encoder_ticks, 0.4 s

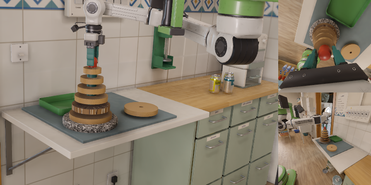R joints -1 96 -87 59 -86 96 1, 835 342 287, 0 0 -100, 86 -50 0, 49. Torso joints 514. Base. Camera -682 730 586, 90 -36 -26, -35 -93 7
2037,3142,1058,2724,1066,3137,2059,49,514,0,0,2048

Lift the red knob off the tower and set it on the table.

2039,3149,1045,2727,1078,3126,2645,49,514,0,0,2048
